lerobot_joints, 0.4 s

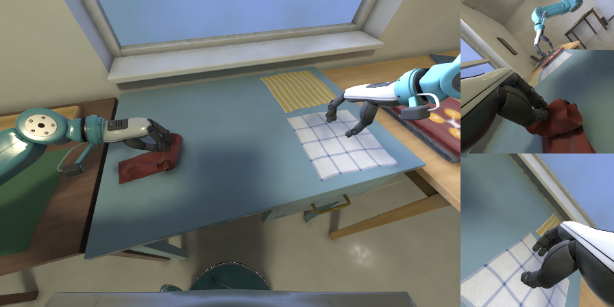R joints 69 70 -40 121 75 -74 20, 517 -295 904, 0 0 -100, 91 42 0, 46, tips 15 17 124, 21 77 125, 4 78 125. L joints 43 66 -33 117 115 -44 -50, 481 178 858, 16 -46 -87, -29 82 -49, 1, tips 14 -33 125, 22 -47 125, 8 -50 126. Torso joints 169. Base. Head 0 54. Camera 204 0 1210, 58 0 -81, 0 -100 0
{"right_j1.pos": 68.7, "right_j2.pos": 70.3, "right_j3.pos": -40.3, "right_j4.pos": 120.9, "right_j5.pos": 74.9, "right_j6.pos": -74.0, "right_j7.pos": 19.9, "right_grip.pos": 48, "right_thumb_x.pos": 15.2, "right_thumb_y.pos": 16.7, "right_thumb_z.pos": 124.3, "right_index_x.pos": 21.1, "right_index_y.pos": 77.3, "right_index_z.pos": 125.1, "right_middle_x.pos": 4.1, "right_middle_y.pos": 77.5, "right_middle_z.pos": 125.4, "left_j1.pos": 42.9, "left_j2.pos": 65.9, "left_j3.pos": -33.1, "left_j4.pos": 117.1, "left_j5.pos": 114.8, "left_j6.pos": -44.0, "left_j7.pos": -50.4, "left_grip.pos": 1, "left_thumb_x.pos": 14.3, "left_thumb_y.pos": -33.1, "left_thumb_z.pos": 124.7, "left_index_x.pos": 21.8, "left_index_y.pos": -47.2, "left_index_z.pos": 124.7, "left_middle_x.pos": 7.7, "left_middle_y.pos": -50.4, "left_middle_z.pos": 126.0, "t1.pos": 168.8, "forward.pos": 0.0, "left.pos": 0.0, "turn_left.pos": 0.0, "pan.pos": 0.0, "tilt.pos": 54.4}

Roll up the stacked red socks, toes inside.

{"right_j1.pos": 68.7, "right_j2.pos": 70.2, "right_j3.pos": -40.3, "right_j4.pos": 120.9, "right_j5.pos": 74.9, "right_j6.pos": -74.0, "right_j7.pos": 19.9, "right_grip.pos": 48, "right_thumb_x.pos": 15.3, "right_thumb_y.pos": 16.4, "right_thumb_z.pos": 124.3, "right_index_x.pos": 21.0, "right_index_y.pos": 77.4, "right_index_z.pos": 125.1, "right_middle_x.pos": 4.1, "right_middle_y.pos": 77.6, "right_middle_z.pos": 125.4, "left_j1.pos": 15.0, "left_j2.pos": 64.2, "left_j3.pos": -13.2, "left_j4.pos": 111.5, "left_j5.pos": 140.2, "left_j6.pos": -43.6, "left_j7.pos": -83.1, "left_grip.pos": 0, "left_thumb_x.pos": 18.6, "left_thumb_y.pos": -65.8, "left_thumb_z.pos": 110.7, "left_index_x.pos": 17.6, "left_index_y.pos": -26.5, "left_index_z.pos": 113.7, "left_middle_x.pos": 5.2, "left_middle_y.pos": -39.1, "left_middle_z.pos": 119.6, "t1.pos": 168.8, "forward.pos": 0.0, "left.pos": 0.0, "turn_left.pos": 0.0, "pan.pos": 0.1, "tilt.pos": 54.3}
